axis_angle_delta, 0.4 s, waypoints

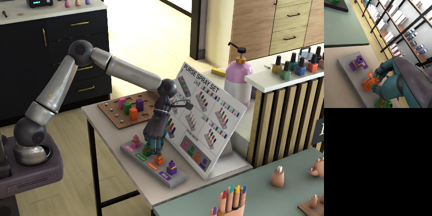R 489 -205 85, 0 -1 -100, -77 -64 0, 9, tips 15 35 124, 24 61 125, 6 59 124, -10 43 56, -22 41 51. Base. Camera -84 -1344 1033, 39 76 -51, 89 -45 1

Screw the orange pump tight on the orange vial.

position: 0.0 0.1 -0.1; rotation: 0.07 0.01 -1.00 10.3; gripper: 0.0; thumb: 0.3 1.5 -0.5; index: -0.2 -1.2 -0.4; middle: -0.1 -0.6 -0.2; ring: 0.0 0.0 0.0; little: 0.1 0.0 0.0
base: 0.0 0.0 0.0
